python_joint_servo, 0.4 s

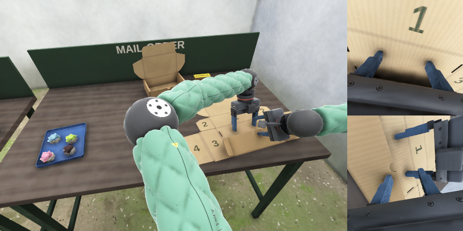R joints 100 43 -99 125 50 -77 -5, 745 -93 881, 69 5 -72, 72 5 69, 54. L joints 105 15 -111 80 125 -85 62, 797 -67 837, -33 -3 -94, 8 -100 0, 90. Torso joints 470. Base. Camera 313 350 1416, 73 -14 -67, -21 -98 -3
right.servo_j([1.744, 0.756, -1.733, 2.188, 0.875, -1.341, -0.089])
right.gripper.move(0.054)
left.servo_j([1.835, 0.255, -1.940, 1.391, 2.190, -1.482, 1.079])
left.gripper.move(0.090)
torso.move(0.470)
base.move(0.000, 0.000, 0.000)

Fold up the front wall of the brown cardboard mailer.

right.servo_j([1.827, 0.767, -1.682, 2.209, 1.261, -1.424, -0.165])
right.gripper.move(0.055)
left.servo_j([1.829, 0.257, -1.944, 1.401, 2.187, -1.472, 1.082])
torso.move(0.468)
